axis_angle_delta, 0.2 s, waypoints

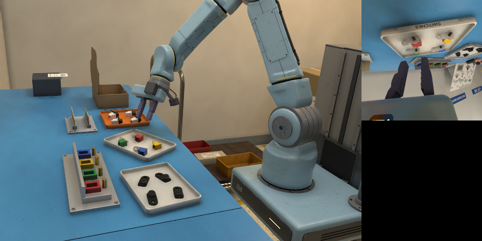R 427 -218 77, 43 36 -83, -63 78 1, 26. Camera 701 733 419, -35 -87 -34, -93 35 5

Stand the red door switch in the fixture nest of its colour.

position: 0.5 0.3 -2.0; rotation: -0.02 -0.21 0.98 6.7
